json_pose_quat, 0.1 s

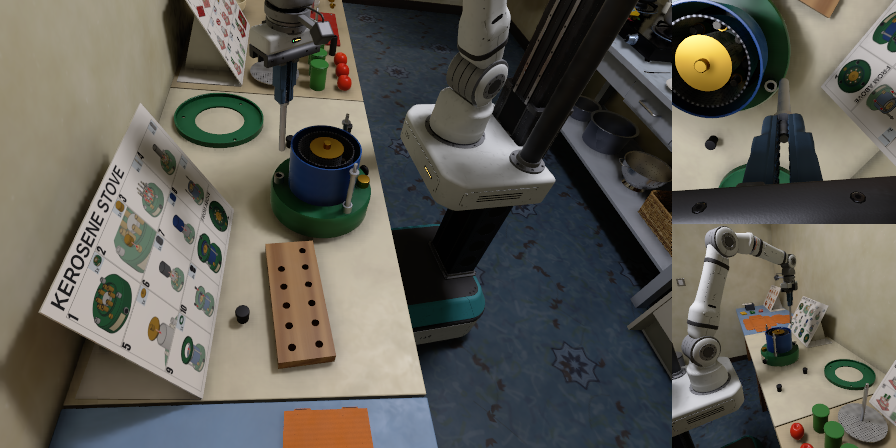R 562 179 310, 0 1 -100, 86 51 0, 7. Base. Camera 683 846 722, -25 -63 -73, -96 23 13
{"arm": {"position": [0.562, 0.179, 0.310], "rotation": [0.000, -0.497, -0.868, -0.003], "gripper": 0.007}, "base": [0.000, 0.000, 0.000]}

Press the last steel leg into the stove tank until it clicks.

{"arm": {"position": [0.558, 0.144, 0.289], "rotation": [-0.002, -0.495, -0.869, 0.001], "gripper": 0.000}}
